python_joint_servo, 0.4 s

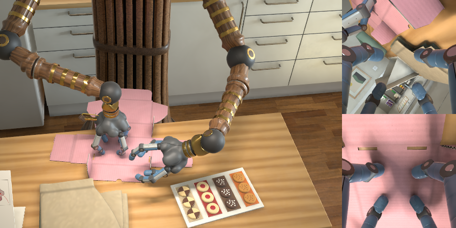R joints 29 62 -107 100 58 -80 -57, 561 -5 869, 2 -1 -100, -72 70 -2, 70, tips 0 -47 178, 42 0 177, 0 42 176, -43 0 177. L joints 49 48 -76 73 103 -72 -80, 739 127 983, 2 -85 -52, -2 52 -85, 78, tips 0 49 179, 49 0 179, 0 -48 179, -49 0 179. Torso joints 489. Base. Camera 1837 226 2365, -70 0 -71, -5 100 5
right.servo_j([0.498, 1.081, -1.870, 1.752, 1.006, -1.404, -0.992])
right.gripper.move(0.070)
right.move_thumb(0.000, -0.047, 0.178)
right.move_index(0.042, 0.000, 0.177)
right.move_middle(0.000, 0.042, 0.176)
right.move_ring(-0.043, 0.000, 0.177)
left.servo_j([0.862, 0.837, -1.331, 1.275, 1.802, -1.255, -1.396])
left.gripper.move(0.078)
left.move_thumb(0.000, 0.049, 0.179)
left.move_index(0.049, 0.000, 0.179)
left.move_middle(0.000, -0.048, 0.179)
left.move_ring(-0.049, 0.000, 0.179)
torso.move(0.489)
base.move(0.000, 0.000, 0.000)

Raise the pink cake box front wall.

right.servo_j([0.501, 1.067, -1.877, 1.732, 1.013, -1.382, -1.015])
right.gripper.move(0.077)
right.move_thumb(0.000, -0.047, 0.179)
right.move_index(0.047, 0.000, 0.178)
right.move_middle(0.000, 0.048, 0.178)
right.move_ring(-0.047, 0.000, 0.179)
left.servo_j([0.809, 0.787, -1.311, 1.131, 1.855, -1.229, -1.550])
left.move_middle(0.000, -0.049, 0.179)
